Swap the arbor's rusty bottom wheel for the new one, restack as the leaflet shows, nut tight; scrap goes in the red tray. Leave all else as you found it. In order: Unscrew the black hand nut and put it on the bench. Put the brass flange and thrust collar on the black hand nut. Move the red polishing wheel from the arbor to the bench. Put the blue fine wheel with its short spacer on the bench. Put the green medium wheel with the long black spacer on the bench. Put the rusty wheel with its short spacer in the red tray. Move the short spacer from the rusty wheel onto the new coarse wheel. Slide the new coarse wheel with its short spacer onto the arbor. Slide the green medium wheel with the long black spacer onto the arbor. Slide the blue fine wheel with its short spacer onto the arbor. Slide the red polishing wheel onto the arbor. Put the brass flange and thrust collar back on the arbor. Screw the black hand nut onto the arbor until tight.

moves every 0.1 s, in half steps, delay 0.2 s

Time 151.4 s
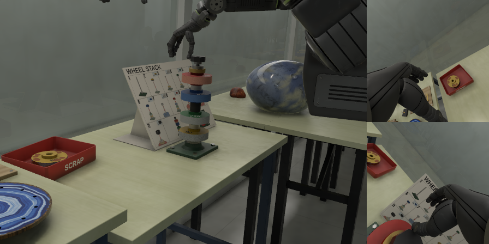C516 R500536586500600500406500535048t518516605i517577605m504577605r490576602l477578591e598488579 L464495504500600500595500470081t513510603i518411604m503410605r489410602l476412586e511452424

R535500448500484500500t500480499
R510498439500484500500t504483499
R489498438500484500500t507489499
R468498451500484500500t510495500
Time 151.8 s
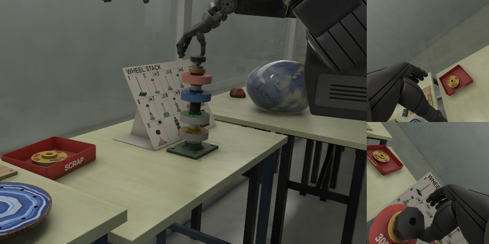C516 R508536584500600500404500526058t502506604i517577605m504577605r490576602l477578591e606496580 L465495505500600500595500470081t513510603i518411604m503410605r489410602l476412586e511452424

R454500468500484500500t511500501e453458498
R448498493500484500500t510505502
R450500515500484500500t505508502
R467498534501484503500t500510501
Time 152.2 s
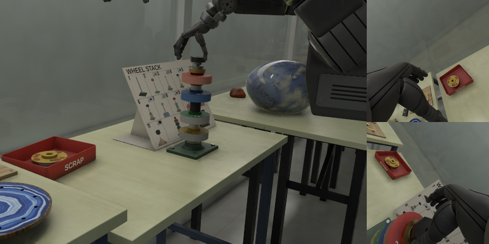C516 R505536576500600500402500517073t512491602i517577605m504577605r490576602l477578591e602492580 L465495504500600500595500470081t513510603i518411604m503410605r489410602l476412586e511452424

R487500546501484503500t497510501
R512500546501484503500t490508501
R534502541500484500500t485502500
R551502523500482500500t485495500
